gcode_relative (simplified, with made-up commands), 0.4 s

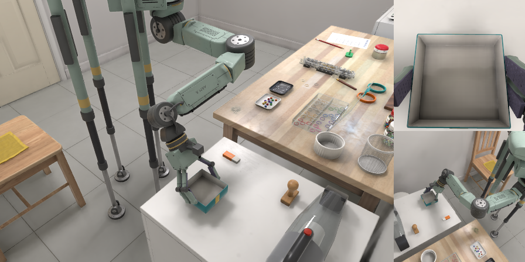R 307 -629 54, 43 -44 -79, -72 -70 0, 100. Camera 250 -1193 738, 5 77 -64, 100 -8 -1

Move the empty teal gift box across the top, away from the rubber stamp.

G91 G1 X-43.7 Y-6.3 Z-22.0 A0.0 B0.0 C0.0 S98.7
